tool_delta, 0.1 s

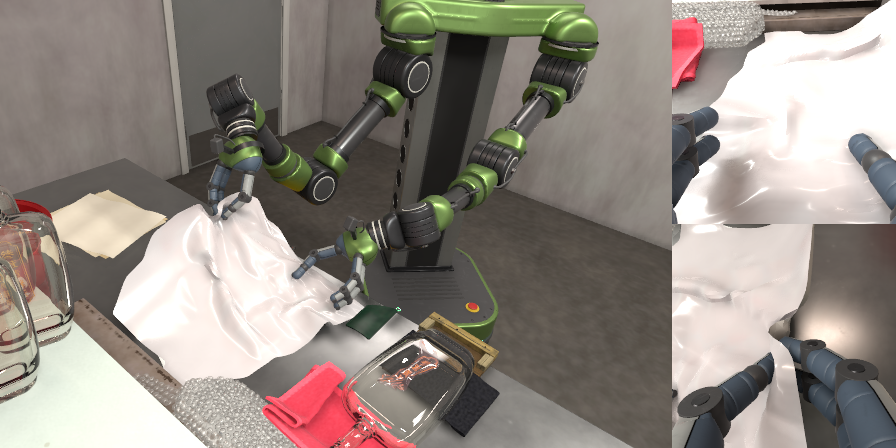R -186 522 823, -26 81 -52, -87 4 49, 0, tips 0 -7 146, 12 4 148, -12 2 146. L 11 613 718, -65 38 -66, -68 10 73, 97, tips 0 58 146, 12 -56 147, -12 -56 147. Camera 1403, 4 55 84, 100 -7 0

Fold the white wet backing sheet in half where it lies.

R500500500t500515493i500486493m500491496 L487501506500500500501t500500500i500500500m500500500
